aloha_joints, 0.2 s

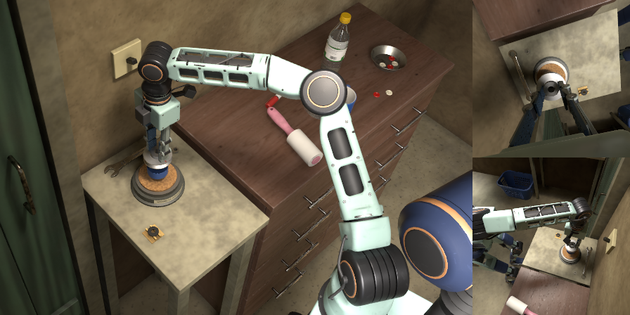R joints -135 -57 -112 74 -52 81 -54, 609 -102 1033, -1 1 -100, -96 28 1, 35. Torso joints 389. Camera 82 629 2141, 25 -58 -78, -86 -51 10
[-2.363, -1.002, -1.958, 1.288, -0.900, 1.420, -0.946, 0.25, 0.389]

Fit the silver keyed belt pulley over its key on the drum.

[-2.360, -1.001, -1.958, 1.298, -0.902, 1.414, -0.942, 0.16, 0.389]
